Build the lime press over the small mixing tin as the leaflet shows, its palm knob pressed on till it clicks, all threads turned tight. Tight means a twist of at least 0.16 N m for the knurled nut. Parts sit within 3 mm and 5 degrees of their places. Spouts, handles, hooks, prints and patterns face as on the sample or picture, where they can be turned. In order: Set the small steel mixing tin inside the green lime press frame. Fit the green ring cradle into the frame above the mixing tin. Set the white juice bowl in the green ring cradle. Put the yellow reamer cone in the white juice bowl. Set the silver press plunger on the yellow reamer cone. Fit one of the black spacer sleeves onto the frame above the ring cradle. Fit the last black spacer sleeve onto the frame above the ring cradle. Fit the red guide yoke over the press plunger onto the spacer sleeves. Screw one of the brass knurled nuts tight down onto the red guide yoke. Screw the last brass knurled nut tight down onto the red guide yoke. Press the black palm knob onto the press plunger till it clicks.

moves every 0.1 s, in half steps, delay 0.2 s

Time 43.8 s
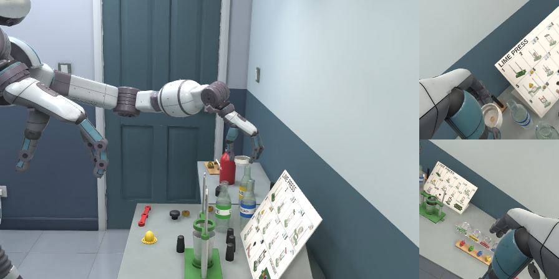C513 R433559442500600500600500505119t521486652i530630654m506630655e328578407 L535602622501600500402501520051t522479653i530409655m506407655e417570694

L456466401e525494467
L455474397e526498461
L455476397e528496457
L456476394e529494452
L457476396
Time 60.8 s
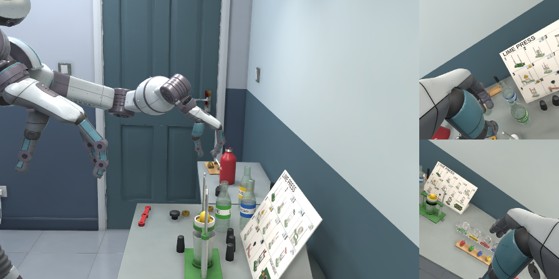C513 R433559442500600500600500505119t521486652i530630654m506630655e328578407 L504600617501600500402501478027t521466653i530418654m505418655e411573700

L500596503500490500500e484536494
L499572498502494499500e488528494
L499548498502496499500e494520495
L500520500
L500508500
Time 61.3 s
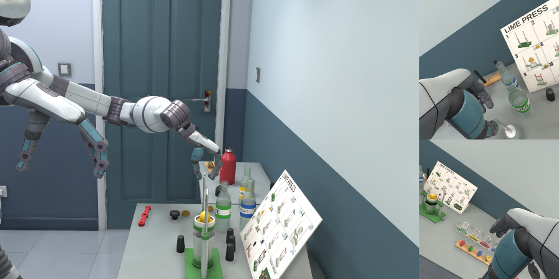C513 R433559442500600500600500505119t521486652i530630654m506630655e328578407 L503622620500600500405500469027t521466653i530418654m505418655e405582701

hold
hold
L500516500
L500534500
L499560498
L500576500
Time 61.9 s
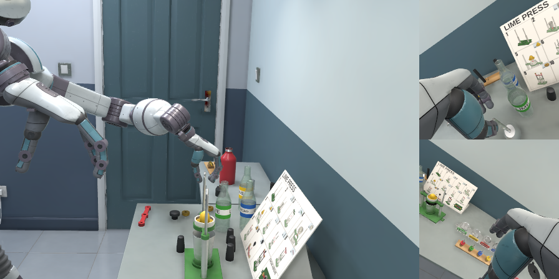C513 R433559442500600500600500505119t521486652i530630654m506630655e328578407 L503624620501600500405501468027t521466653i530418654m505418655e405584701

L500582500e485530493
L500574500t500498500i500501500m500502500e487524495
L500552500t500499500m500501500e492516496
L497536500t500496499i500502499m500502499
L500516500t500499500i500501500m500502500
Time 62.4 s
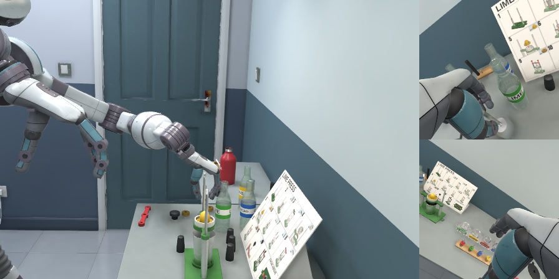C513 R433559442500600500600500505119t521486652i530630654m506630655e328578407 L504643620501600501405501468027t521465653i530418654m505419655e402590699

Lt500501500m500501500
Lt500496500i500502500m500501500
Lt501490498i500506499m500503499
L500500500498500501500t500500501i501500500m500501500
Lt500500501i500502501m500504501
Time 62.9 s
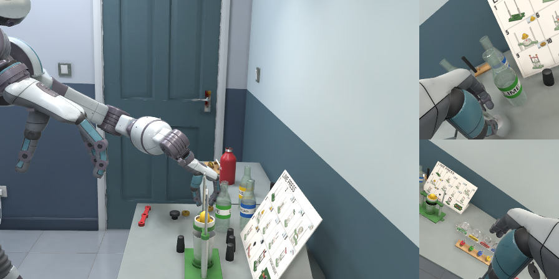C513 R433559442500600500600500505119t521486652i530630654m506630655e328578407 L503647619501600500405501468023t521464653i529420654m506421654e401592699

L500500500t499500501i500502501m500504501
Lt500496500i500504500m500505500
Lt500495500i500506500m500506500
Lt500495500i500506500m500506500
Lt500495500i500505500m500506500
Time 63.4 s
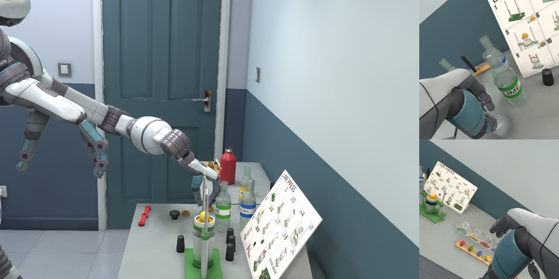C513 R433559442500600500600500505119t521486652i530630654m506630655e328578407 L503648619500600500405500468013t521459653i530425655m506426655e401592699

Lt500495500i500506500m500506500
Lt500501500i500506500
Lt500497499i500502499m500502499
Lt500492497i500503498m501502498
Lt501486496i500505497m501503497
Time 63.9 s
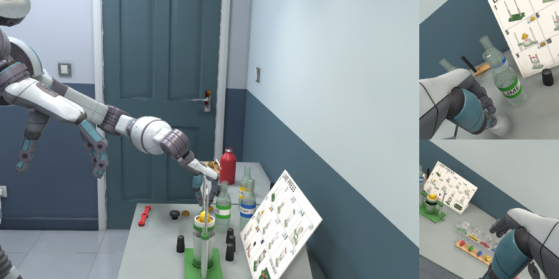C513 R433559442500600500600500505119t521486652i530630654m506630655e328578407 L503647619500600500405500468000t522454654i530433655m505434656e401592699

Lt501489497i500504498
L500498500t500492498
L500486500
L499470498
L488462487500512500500
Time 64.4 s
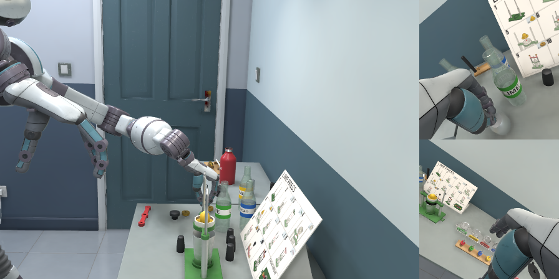C513 R433559442500600500600500505119t521486652i530630654m506630655e328578407 L503648619500600500405500468000t523450653i530435653m506433655e401592699

L473462470500524500500
L455458448500530500500t500492497e499482513
L443452430500528500500t500491496i499505498m500505498e506484505
L434450422500522500500t500490496e511490495
L432454419500518500500e517498486
